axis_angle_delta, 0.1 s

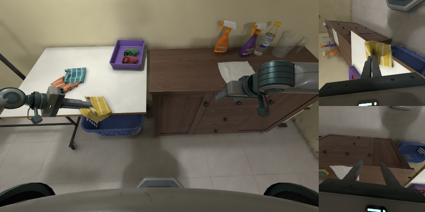R 496 -297 949, 42 -1 -91, 4 100 1, 70. L 504 343 885, 37 -62 -69, -35 60 -72, 4. Base. Head 0 56. Camera 125 1 1444, 56 0 -83, 0 -100 0

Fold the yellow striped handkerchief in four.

right position: 0.0 0.0 0.0
left position: -0.1 0.1 -0.1; rotation: -0.87 -0.46 -0.18 0.1; gripper: 0.5
base: 0.0 0.0 0.0
head: 0.1 -0.2
